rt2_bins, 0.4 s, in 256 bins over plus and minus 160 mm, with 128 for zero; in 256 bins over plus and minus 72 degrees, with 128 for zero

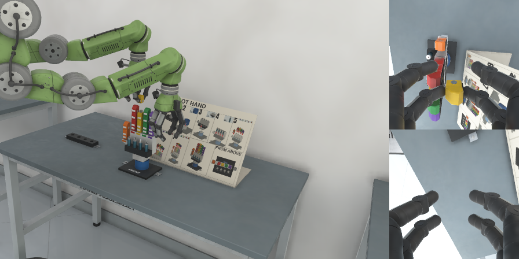R 512 -284 990, 0 1 -100, 100 6 0, 38, tips 19 -27 146, 18 27 147, -18 27 147, -18 -27 147. L 539 -21 1048, 1 1 -100, 89 46 2, 41, tips 18 29 146, 18 -29 146, -18 -18 145, -18 18 144. Base. Camera -135 -1208 1442, 60 72 -35, 79 -61 9

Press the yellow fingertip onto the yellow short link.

0 128 128 128 128 128 128 177 128 128 128 128 128 128 128 128 128 128 128 128 116 102 121 128 128 124 172 128 128 128 128 128 128 128 128 128 128 128 128 128 128 128
